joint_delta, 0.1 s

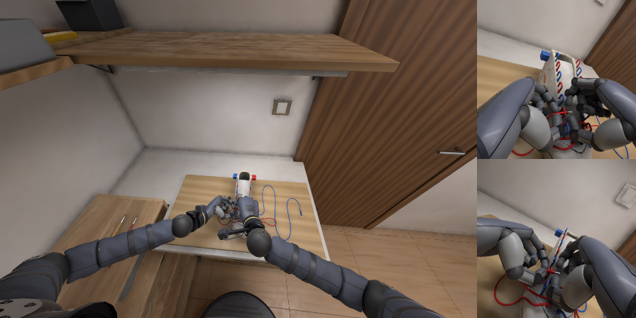R joints 20 22 -69 111 -28 -63 80, 459 34 950, 38 27 -88, 91 5 41, 5, tips 17 32 106, 18 61 108, 6 44 74, -10 41 66, -22 39 60. L joints 21 47 -65 106 -10 -15 126, 457 48 942, 7 -87 -49, -99 -10 3, 0, tips 18 -36 106, 19 -53 108, 7 -44 68, -10 -41 60, -22 -41 54. Torso joints 846. Base. Camera 132 7 1561, 71 6 -70, 8 -100 0

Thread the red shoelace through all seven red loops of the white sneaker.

R500500500500500500500495t500504500i500495500m500500500r500500500l500500500 L501500500500501500500501t501497499i501503498m500500500r500500500l500500500 B500500500
